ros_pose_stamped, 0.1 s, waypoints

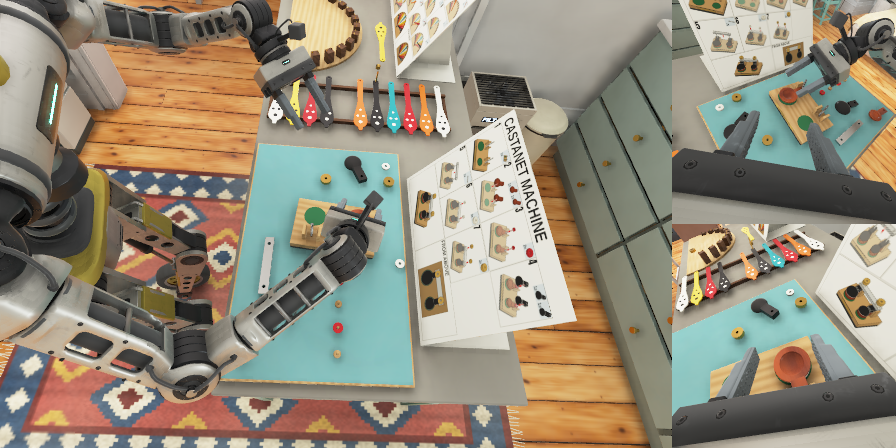R 560 -91 105, 42 70 -57, 86 -51 0, 66. L 487 87 213, 41 -71 -57, -86 -50 0, 61. Base. Camera 367 -435 745, 18 44 -88, 97 -24 8
right_pose: {position: {x: 0.5600, y: -0.0914, z: 0.1050}, orientation: {x: -0.771, y: -0.437, z: -0.403, w: 0.227}}
right_gripper: {position: 0.0662}
left_pose: {position: {x: 0.4873, y: 0.0874, z: 0.2127}, orientation: {x: 0.768, y: -0.443, z: 0.401, w: 0.230}}
left_gripper: {position: 0.0607}
base: {forward: 0.0000, left: 0.0000, turn_left: 0.000}

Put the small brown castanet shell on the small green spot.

right_pose: {position: {x: 0.5293, y: -0.1123, z: 0.1289}, orientation: {x: -0.773, y: -0.433, z: -0.404, w: 0.226}}
right_gripper: {position: 0.0612}
left_pose: {position: {x: 0.4870, y: 0.0872, z: 0.2134}, orientation: {x: 0.768, y: -0.443, z: 0.401, w: 0.230}}
left_gripper: {position: 0.0597}
base: {forward: -0.0008, left: 0.0000, turn_left: 0.000}
